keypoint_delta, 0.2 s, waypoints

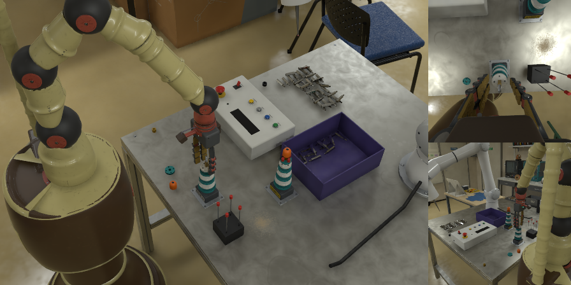R -35 1326 1100, 0 100 0, 54 0 -84, 52. Base. Camera 1498, 0 74 67, 100 1 0

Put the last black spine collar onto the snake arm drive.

R501458502501500501501500500
